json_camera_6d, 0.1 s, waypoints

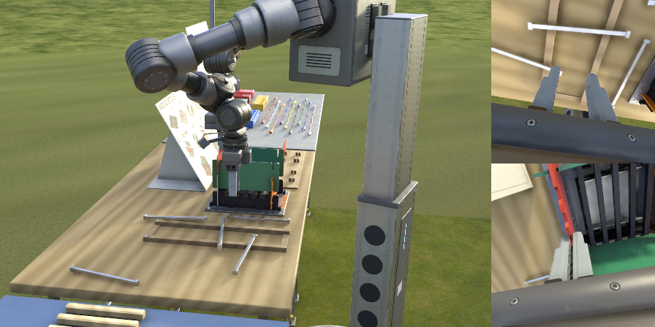R -72 -43 1906, 0 95 30, 99 5 -15, 3. L -31 70 1621, -1 95 31, 16 -30 94, 33. Base. Camera 708, 1 -95 -31
{"right": {"position": [-0.072, -0.043, 1.906], "rotation": [0.163, -0.300, 0.940, 0.987, 0.052, -0.155], "gripper": 0.003}, "left": {"position": [-0.031, 0.070, 1.621], "rotation": [-0.987, -0.058, 0.151, 0.162, -0.300, 0.940], "gripper": 0.033}, "base": [0.000, 0.000, 0.000]}

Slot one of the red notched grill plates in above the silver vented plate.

{"right": {"position": [-0.072, -0.041, 1.907], "rotation": [0.163, -0.300, 0.940, 0.987, 0.054, -0.154], "gripper": 0.000}, "left": {"position": [-0.031, 0.070, 1.621], "rotation": [-0.988, -0.056, 0.144, 0.154, -0.301, 0.941], "gripper": 0.033}, "base": [0.000, 0.000, 0.000]}
